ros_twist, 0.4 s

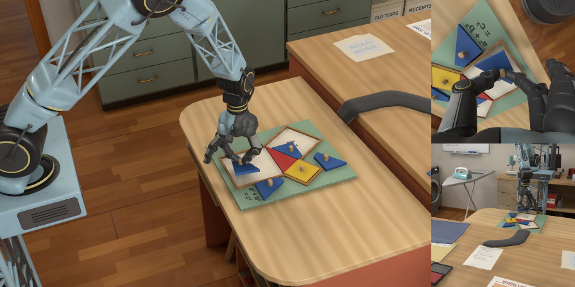R 645 88 875, 0 1 -100, -77 64 1, 7, tips 0 -18 175, 30 95 177, 0 13 177, -30 95 177. Camera 204 -1175 1945, 22 77 -60, 94 -33 -7

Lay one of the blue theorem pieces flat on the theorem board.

twist: {linear: {x: -0.007, y: -0.012, z: -0.041}, angular: {x: 0.00, y: 0.00, z: 0.23}}
gripper: {position: 0.000}
thumb: {thumb_x: 0.000, thumb_y: 0.000, thumb_z: 0.000}
index: {index_x: 0.000, index_y: 0.000, index_z: 0.000}
middle: {middle_x: 0.000, middle_y: 0.000, middle_z: 0.000}
ring: {ring_x: 0.000, ring_y: 0.000, ring_z: 0.000}
